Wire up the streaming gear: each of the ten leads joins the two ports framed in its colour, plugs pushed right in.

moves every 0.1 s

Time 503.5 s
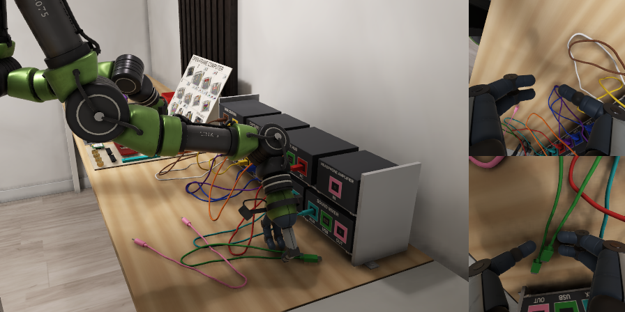C522 R529629439505600501473500596030t500476629i512523630m488523631e444547425 L451603522503600498558500581032t500525630i512476631m488476631e353550517

R505484500500519498500
R510483498500527497500
R519487497500530497500
R526493495500528497500
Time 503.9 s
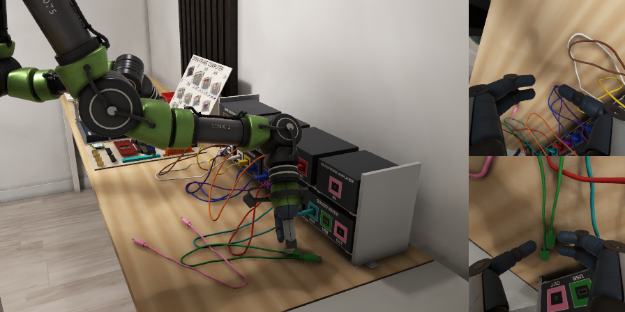C522 R533625438509600500503500600029t500477629i512523630m488522631e450545427 L451603522503600498558500581032t500525630i512476631m488476631e353550517

R531499495500519498500
R530504494
R521510496
R511514498
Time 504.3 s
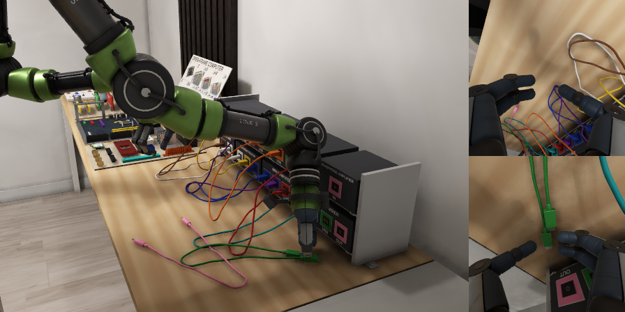C522 R543627436510600498515500599029t500477629i512523630m488522631e463538430 L451603522503600498558500581032t500525630i512476631m488476631e353550517

R503514499
R501511500
R499510500
R499508500
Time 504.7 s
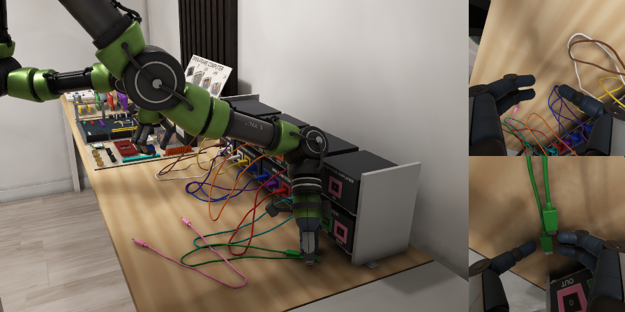C522 R544631436510599498515500599029t500477629i512523630m488522631e468534431 L451603522503600498558500581032t500525630i512476631m488476631e353550517

R498506500
R499503500
Rt500499501
hold
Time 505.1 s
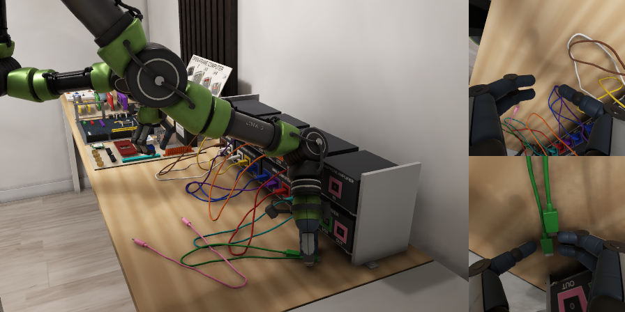C522 R544632436510599498515501599029t500477629i512523630m488522631e469533432 L451603522503600498558500581032t500525630i512476631m488476631e353550517

Ri500499501
hold
R499501500501500498500t500499502
R500499499500500496500
R501498499500500495500t500501500i500499500m500498499
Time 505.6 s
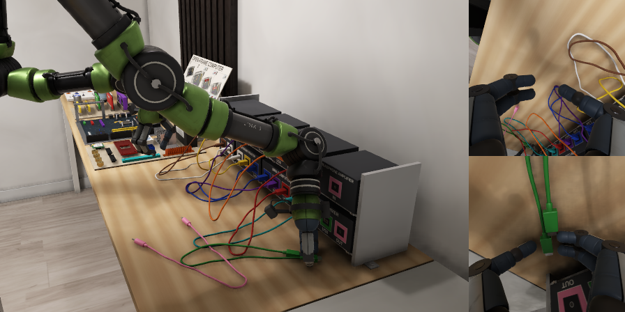C522 R544631436512599498515500599028t500477629i512522630m488522631e468535431 L451603522503600498558500581032t500525630i512476631m488476631e353550517

R504498498500500496500t500507496i500495498m500493497
R504499498t500513493i500491496m500489496
R503499497t500513493i500490496m500490496
R499499497t500496504i500502502m500503502
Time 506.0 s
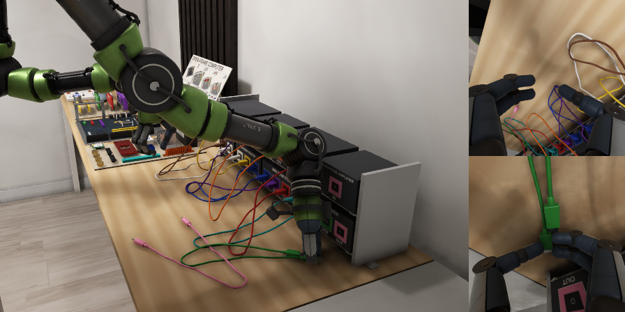C522 R545631436515599498515500599010t500487624i512515627m488514628e467535431 L451603522503600498558500581032t500525630i512476631m488476631e353550517

R497499498t500491506m500507503
Rt500488508i500507504m500508504
Rt500495503i500504502m500503502
R499499500t500499500m500501500
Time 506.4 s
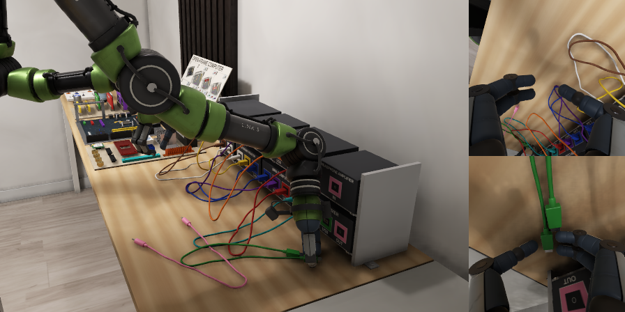C522 R545631435515599498515500599025t500479630i512520631m488521631e466536431 L451603522503600498558500581032t500525630i512476631m488476631e353550517

Ri500501500m500499500
Rt500501500i500499500
Rt500501500m500499500
R499499499i500498500
hold
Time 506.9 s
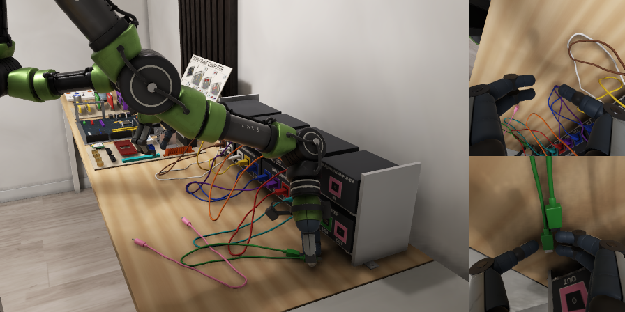C522 R545631435515599498515500599023t500480630i512519631m488520631e466536431 L451603522503600498558500581032t500525630i512476631m488476631e353550517

R498499498
R496499499
R494499500500499501500
R492499501500497504500
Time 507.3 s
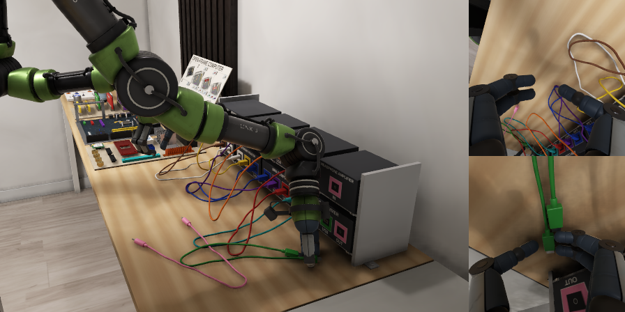C522 R544631435514599498515500599022t500480630i512519631m488520631e465537430 L451603522503600498558500581032t500525630i512476631m488476631e353550517

R493500501500496505500
R496502501501497504500
R498503501
hold
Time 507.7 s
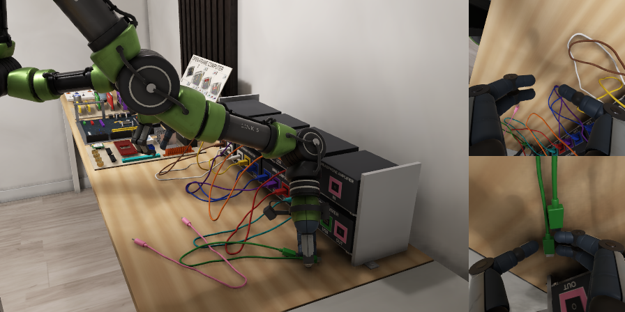C522 R543631435510600499512500599022t500480629i512519631m488520631e466536430 L451603522503600498558500581032t500525630i512476631m488476631e353550517

hold
R498502501500500500500i500501500
hold
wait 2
Rt500501501i500499500m500498500
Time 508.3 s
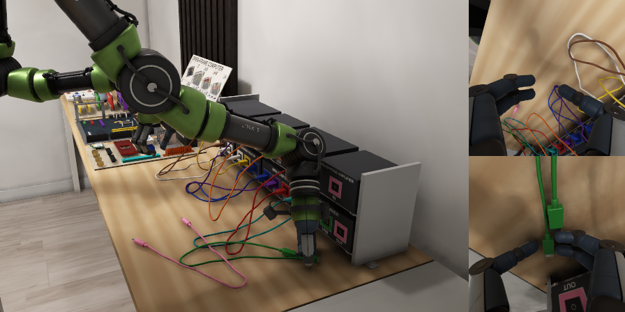C522 R543631435510600499512500599023t500480629i512519630m488520631e466536431 L451603522503600498558500581032t500525630i512476631m488476631e353550517

Rt500504500i500495500m500495499
hold
Rt500504501i500495500m500495500
Rt500504501i500495500m500495500
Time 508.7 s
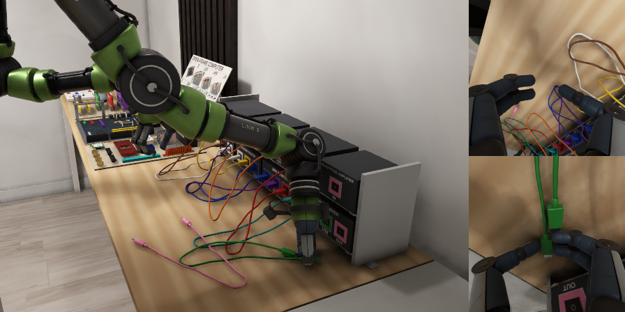C522 R543632435510600499512500599015t500483629i512515630m488516630e466536431 L451603522503600498558500581032t500525630i512476631m488476631e353550517

R499501500t500499501i500495500m500495500
Rt500502499i500498499m500498499
Rt500507496i500495497m500495497
Rt500513492i500492495m500492495
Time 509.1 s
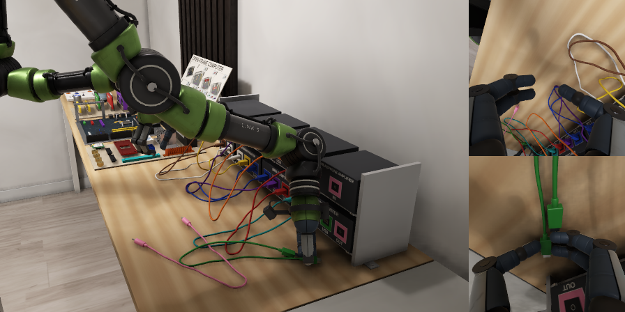C522 R543632436510600499512500599012t500483629i512513631m488513631e466536431 L451603522503600498558500581032t500525630i512476631m488476631e353550517

Rm500492495
Rt500512493i500491495m500491495
Rt500511494
Rt500511495
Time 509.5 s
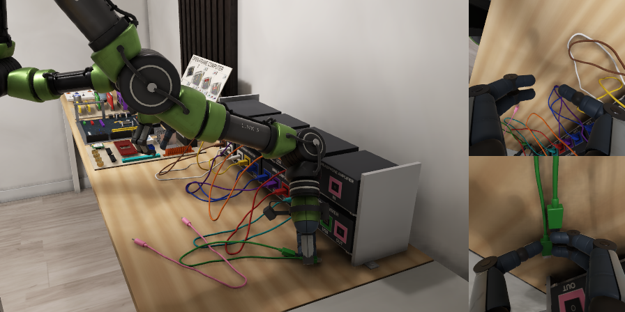C522 R543632436510600499512500599010t500486627i512513630m488513630e466536431 L451603522503600498558500581032t500525630i512476631m488476631e353550517

hold
hold
R499494500
R498487500
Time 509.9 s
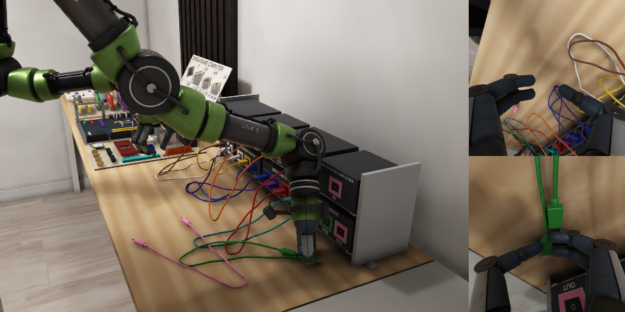C522 R542631436509600499512500599009t500486627i512513630m488513630e466536430 L451603522503600498558500581032t500525630i512476631m488476631e353550517

R497476502501496500500t500509496i500491495
R495467504502491500500t500506498i500493496m500493496
R495459504505482499500
R495457505506475499500t500507497i500492496
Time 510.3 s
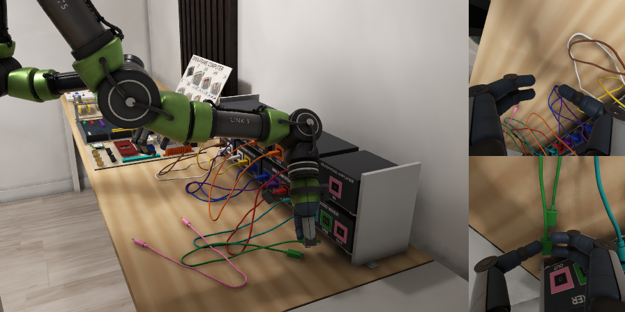C522 R542622437510600502502497600010t500486628i512513630m488513630e458541428 L451603522503600498558500581032t500525630i512476631m488476631e353550517

R493464512507469500500t500509495i500491495m500492495
R492475522508468500500t500510494i500490494m500491494
R495495524507471501500t500511494m500490494
R501512521506476501500
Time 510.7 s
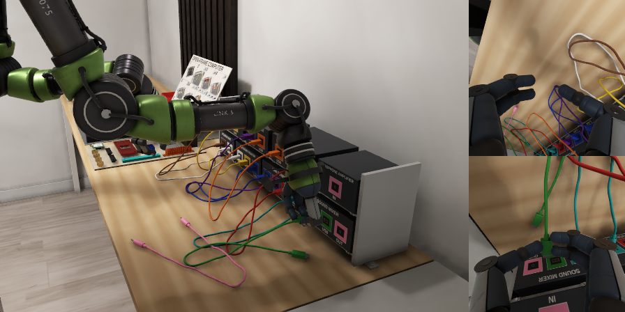C522 R540613444506599515464488592010t500486627i512513630m488513630e448545425 L451603522503600498558500581032t500525630i512476631m488476631e353550517

R509519515504484501500t500507497i500492495m500493496
R513516511t500506498i500492496
R511509506t500507497i500491495m500492496
Ri500492495m500493496
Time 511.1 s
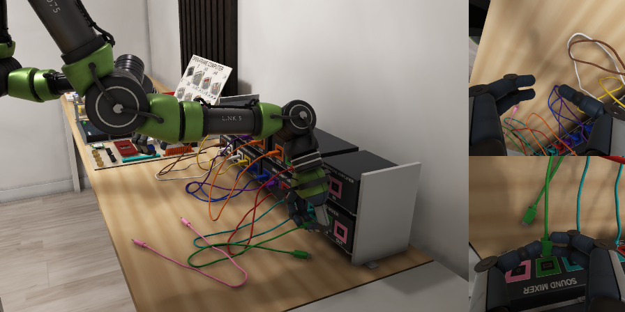C522 R543619447503598518454485588010t500486628i512513630m488513630e453543427 L451603522503600498558500581032t500525630i512476631m488476631e353550517

Rt500507497
R499499500500500499500
hold
hold
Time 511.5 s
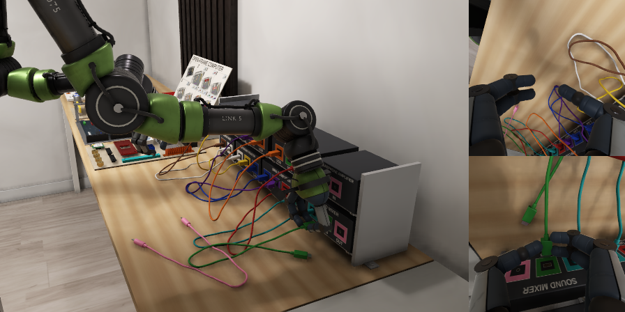C522 R543619448503598518454485588010t500486628i512513630m488513630e453543427 L451603522503600498558500581032t500525630i512476631m488476631e353550517

hold
R502498501500499500500
R504497501500498500500
R506497502
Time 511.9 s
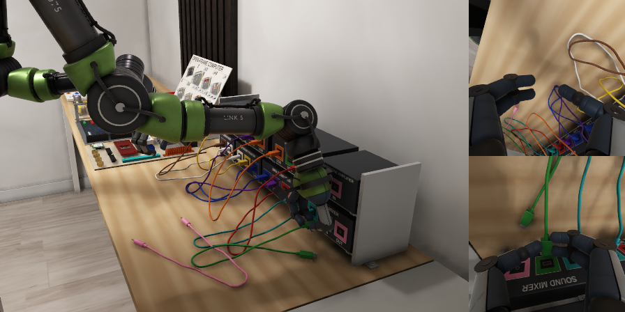C522 R545618448503598518453485587010t500486628i512513630m488513630e453543427 L451603522503600498558500581032t500525630i512476631m488476631e353550517

R507498503500498500500
R507498503
R506498503
R505499502
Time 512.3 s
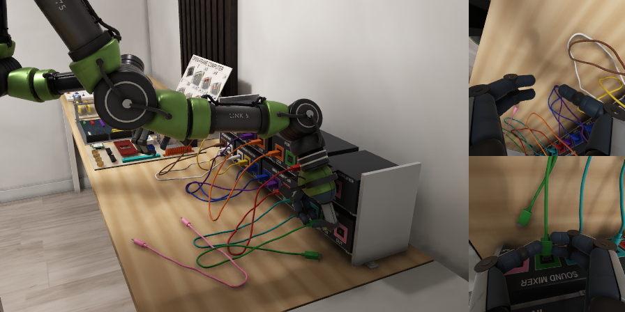C522 R547618449503598518452485586010t500486628i512513630m488513630e456542428 L451603522503600498558500581032t500525630i512476631m488476631e353550517

R505499503
R505499503
R504499503
R505499502
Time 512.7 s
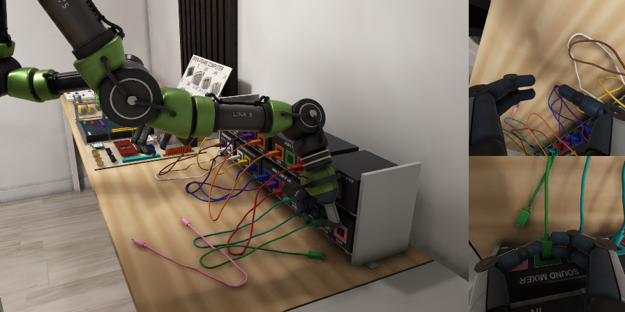C522 R548618450503598518452485586010t500486628i512513630m488513630e458541428 L451603522503600498558500581032t500525630i512476631m488476631e353550517

R506499503t500509496i500491495m500492496
Rt500510495i500490494m500491496
Rt500510494i500489493m500491495
hold
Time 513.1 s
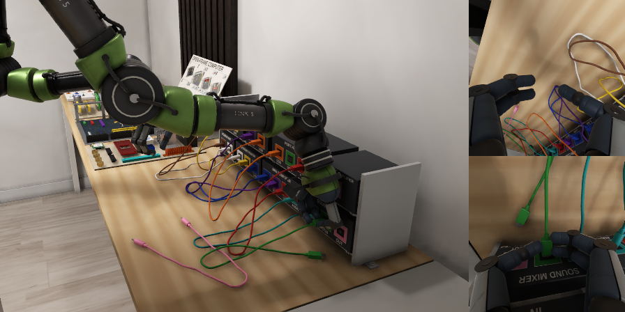C522 R549618450503598518452485586009t500486628i512513630m488513630e459540429 L451603522503600498558500581032t500525630i512476631m488476631e353550517

Rt500510495
hold
hold
R505498502t500513492i500486491m500488493
R506497503t500514492i500485491m500487493
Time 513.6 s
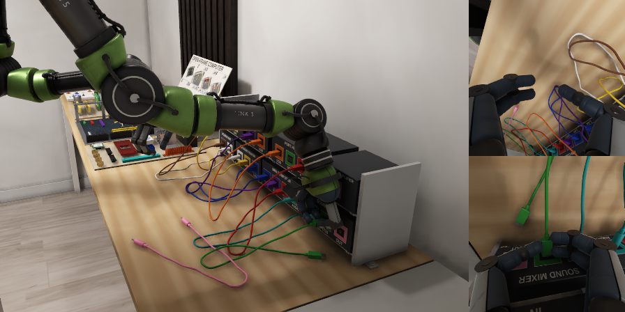C522 R549618450503598518452485586009t500487627i512513630m488513630e460540429 L451603522503600498558500581032t500525630i512476631m488476631e353550517

R508497504i500485490
R510497504
R511497505
R511497505
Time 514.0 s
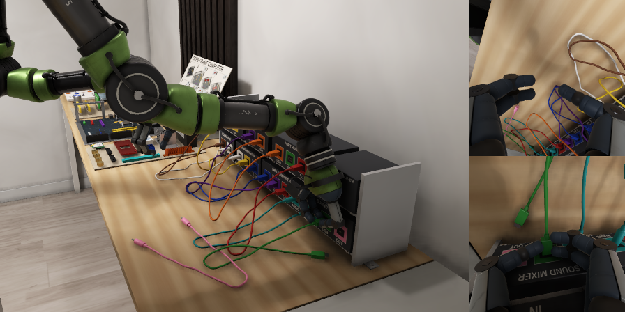C522 R550618450502598518452485586009t500487627i512513630m488512630e461539430 L451603522503600498558500581032t500525630i512476631m488476631e353550517

R510496505t500515490i500486492
hold
hold
hold
R504497502
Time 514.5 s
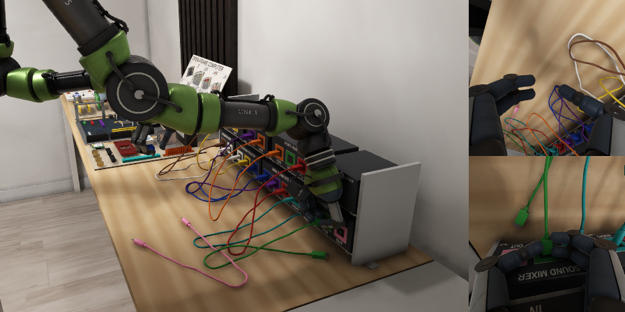C522 R550618450502598518452485586009t500487627i512513630m488513630e462539430 L450603522503600499558500581032t500525630i512476631m488476631e353550517

R499499500t500511493i500489494m500490495
R498499500t500504498i500496499m500496499
R499499500t500499500i500501500m500501500
Rt500498500i500502500m500502500
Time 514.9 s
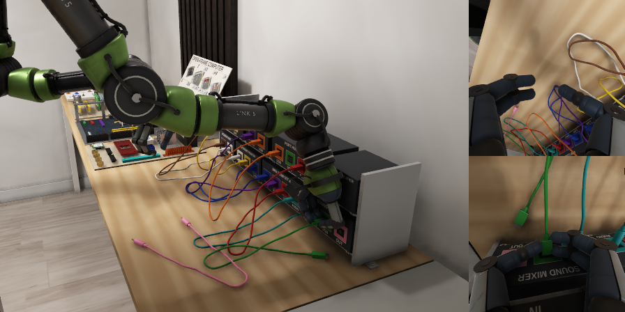C522 R550618450503598518452485586012t500485627i512514631m488514630e460540429 L451603522503600498558500581032t500525630i512476631m488476631e353550517

Rt500497500i500503500m500503500
Rt500496500i500504500m500504500
hold
Rt500499500
R498498499
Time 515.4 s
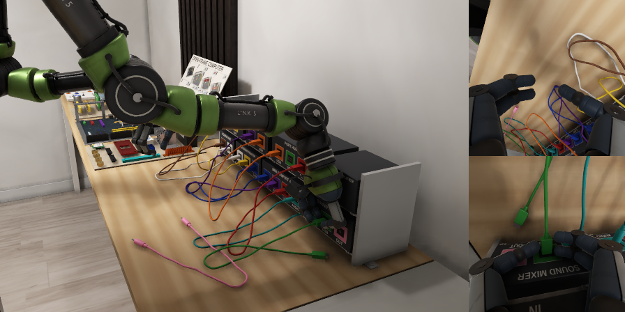C522 R550618451503598518452485586019t500481627i512518631m488517630e460540429 L451603522503600498558500581032t500525630i512476631m488476631e353550517

R497494499i500502500m500502500
R495488497t500496501i500505500m500505500
R492481493499504500500t500486502i500513500m500513500
R489478488498510500500t500478512i500520510m500520511
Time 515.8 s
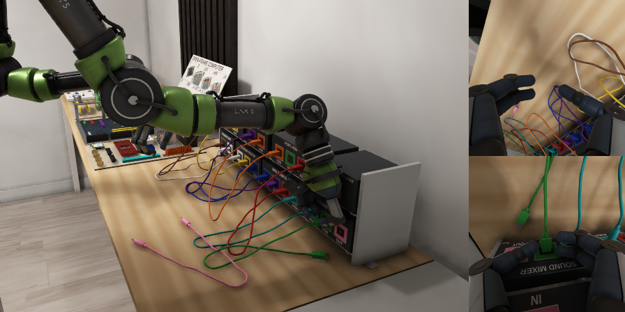C522 R549615449503598518453486587029t500477628i512523631m488523630e458541428 L451603522503600498558500581032t500525630i512476631m488476631e353550517

R488479482496519500500t500476517i500525516m500526516
R489483478494526500500t500482513i500520513m500520513
R492489476493531501500t500487507i500512506m500513506
R494495474492533502500m500505502
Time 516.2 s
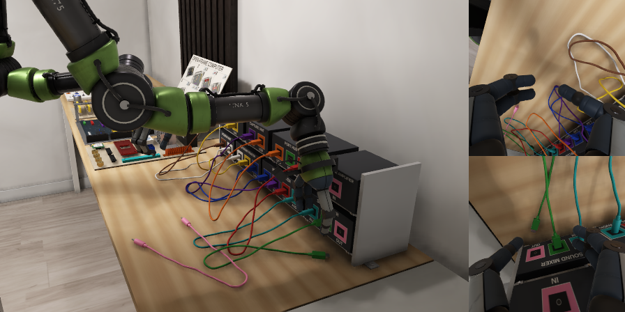C522 R546609442507599511478491597080t500452644i512549646m488549646e456542427 L451603522503600498558500581032t500525630i512476631m488476631e353550517

R497498474493530502500
R498500476494526502500
R499500479496520502500
R498500483497514502500
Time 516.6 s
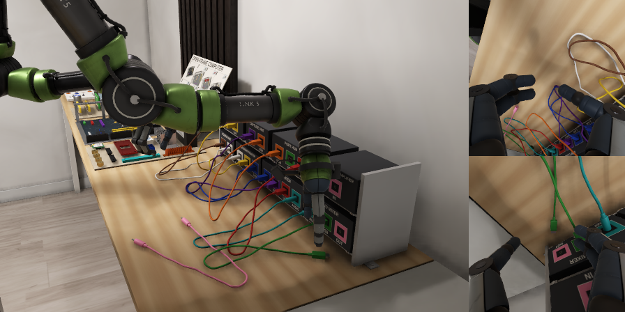C522 R545609434507600501510498599086t500448645i512551646m488551647e460540427 L451603522503600498558500581032t500525630i512476631m488476631e353550517

R498500489498508501500
R498500495
hold
hold
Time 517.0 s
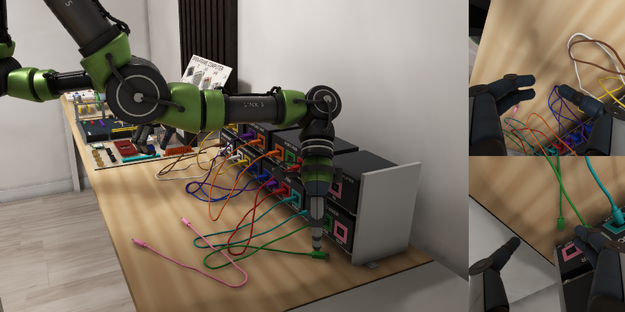C522 R545609431506600499517500599086t500448645i512551646m488551647e462539427 L451603522503600498558500581032t500525630i512476631m488476631e353550517

hold
hold
R501504499
R503510499
R504518498
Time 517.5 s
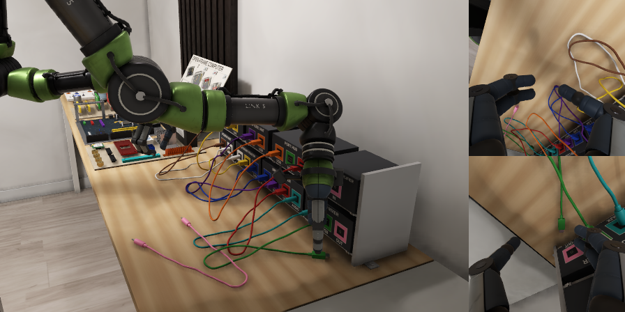C522 R546611431506600499517500599086t500448645i512551646m488551647e463538427 L451603522503600498558500581032t500525630i512476631m488476631e353550517

R505524499
R503529500500500501500
R502530502
R500528502
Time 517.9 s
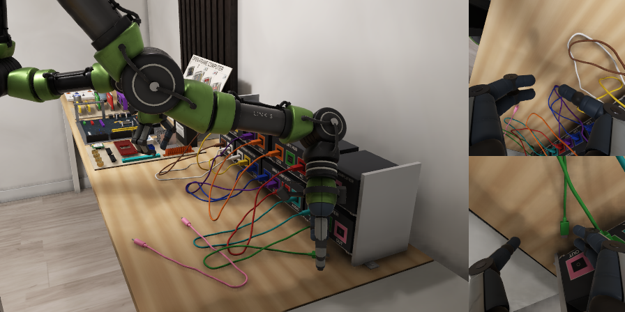C522 R547621431505600499517500599084t500448645i512548647m488551647e468535428 L451603522503600498558500581032t500525630i512476631m488476631e353550517

R499524503
R499517502i500504500
R499511502t500504500i500496500m500496500
R498506499t500512493i500489490m500488494
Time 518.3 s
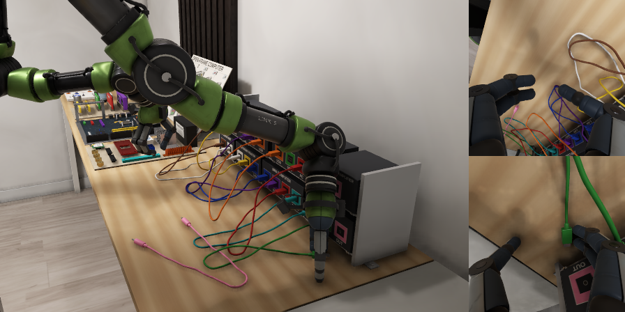C522 R547627431505600500517499599081t500450645i512546647m488549647e473531429 L451603522503600499558500581032t500525630i512476631m488476631e353550517

R497502496t500512492m500488493
R495500491t500514486i500488486m500487487
R494499487t500512489i500490491m500488488
R492498482t500511492i500489494m500489491
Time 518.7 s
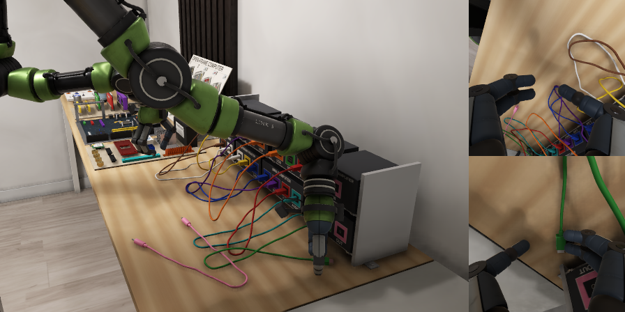C522 R546628429505600499517500599049t500466633i512531633m488533634e472533428 L451603522503600498558500581032t500525630i512476631m488476631e353550517

R492498480t500510497i500491498m500490496
R492499481t500506499i500494499m500494499
R494499484t500505500i500495500m500495500
R496497493t500501500i500499500m500499500
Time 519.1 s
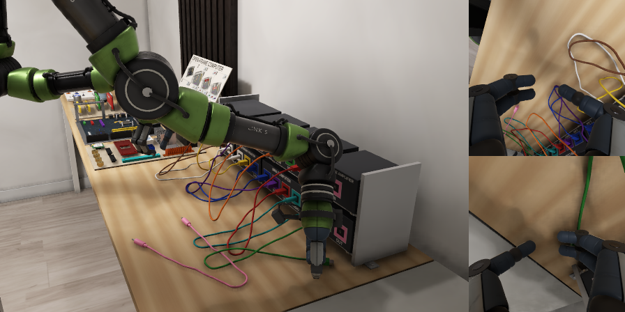C522 R544628422505600499517500599030t500476630i512522631m488523631e467536425 L451603522503600498558500581032t500525630i512476631m488476631e353550517

R498496500t500506497i500496498m500496498
R499492507t500502500i500499500m500497500
R498488511t500506497i500495498m500495498
R497485513t500499501i500500501m500499501
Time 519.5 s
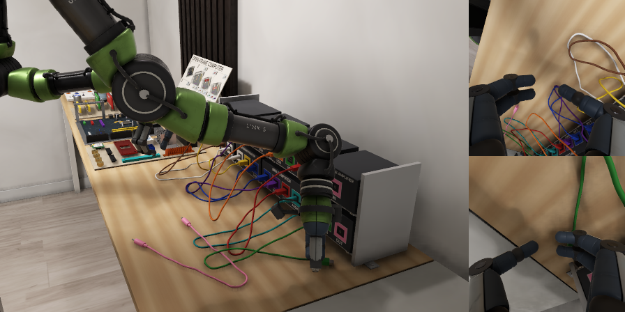C522 R544625424505600499517500599022t500480628i512519630m488520629e465537425 L451603522503600498558500581032t500525630i512476631m488476631e353550517

R498485514t500499501
R498489510
hold
R499498502
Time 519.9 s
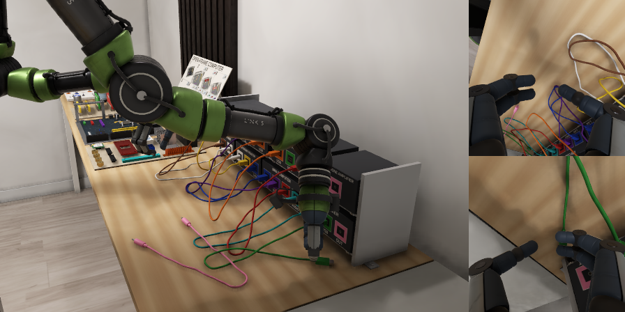C522 R543622427505600499517500599025t500479629i512520631m488520631e464538426 L451603522503600498558500581032t500525630i512476631m488476631e353550517

hold
hold
hold
R500499500500503500500t500492500i500509500m500508500
R501499499500505500500t500483507i500517507m500517507
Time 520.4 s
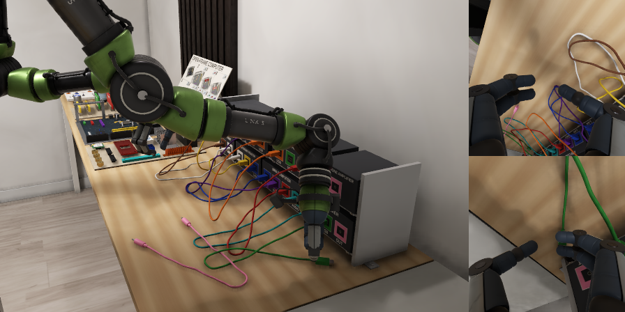C522 R544622427505600499518500598028t500477629i512522631m488522631e464538426 L451603522503600498558500581032t500525630i512476631m488476631e353550517

R503499499500505500500t500479516i500523516m500523516
R505498499t500478514i500519513m500519513
R506498499t500484509i500514508m500514508
R506498499i500508503m500508503
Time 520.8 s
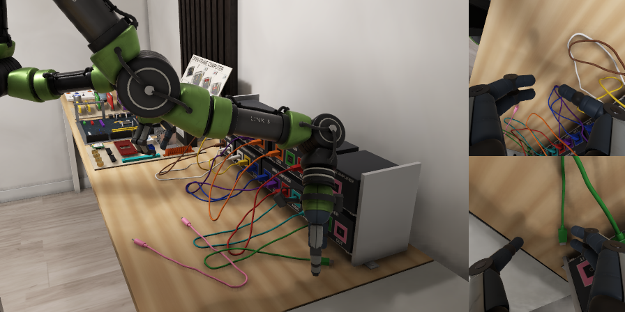C522 R545622427505600499522500598078t500451645i512546646m488546645e467536427 L451603522503600498558500581032t500525630i512476631m488476631e353550517

R506498499i500505501
R505498499
R504499499
R502499499
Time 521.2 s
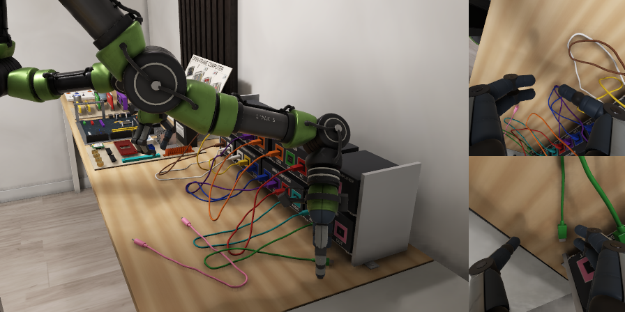C522 R547622427505600499522500598086t500448646i512551647m488551647e470534427 L451603522503600498558500581032t500525630i512476631m488476631e353550517

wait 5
R499499501
hold
hold
hold
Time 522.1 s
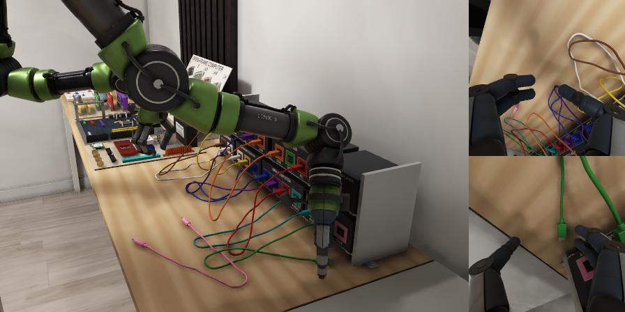C522 R548622427505600499522500598086t500448646i512551647m488551647e471534427 L451603522503600498558500581032t500525630i512476631m488476631e353550517

R499506500
R499513500
R499516500
R499515499
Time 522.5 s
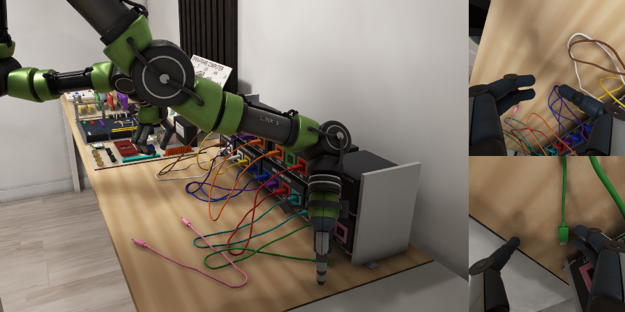C522 R548626427505600499522500598086t500448646i512551647m488551647e473532428 L451603522503600498558500581032t500525630i512476631m488476631e353550517

R498509497
R495504494
R494500490
R492500486i500499500
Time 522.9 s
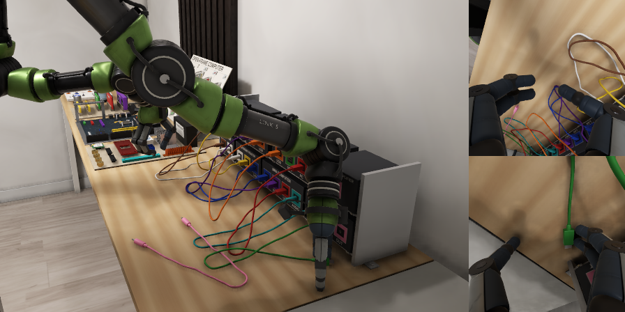C522 R547628425505600499522500598087t500448646i512552646m488551647e473532427 L451603522503600498558500581032t500525630i512476631m488476631e353550517

R491500484
R490499482
R490499482i500498501
R490499482i500497501
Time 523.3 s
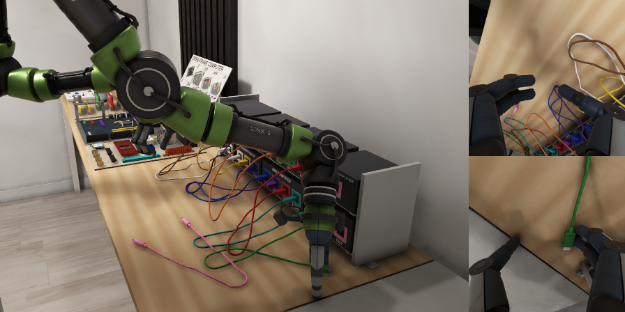C522 R544627419505600499522500598087t500448646i512552647m488551647e468536424 L451603522503600498558500581032t500525630i512476631m488476631e353550517

R491500484
R492500486500501500500
R494500490i500497500
R496499494t500503500i500496500m500497500
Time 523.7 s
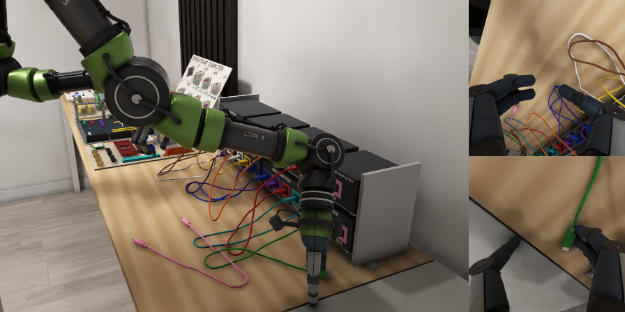C522 R542627415505600500523499597087t500448646i512552647m488551647e464538421 L451603522503600498558500581032t500525630i512476631m488476631e353550517

R498496498t500511495i500489495m500489494
R500491504t500511494i500488494
R501485511t500513488i500487488m500487488
R502481518t500513487i500488487m500488488
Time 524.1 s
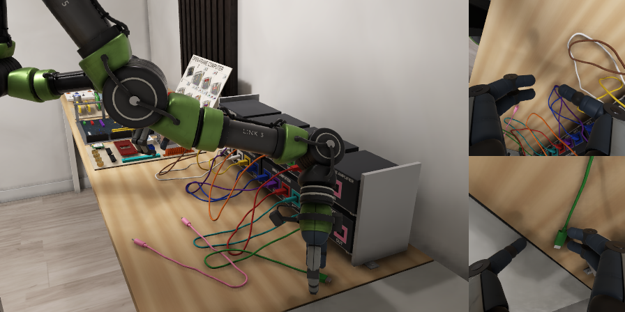C522 R542625416505600499523500597057t500462637i512536638m488536638e463539421 L451603522503600498558500581032t500525630i512476631m488476631e353550517

R502481521t500512490i500489490m500489490
R502483521t500511495i500490495m500490495
R502488517t500509499i500491499m500491499
R501492513i500495500m500495500
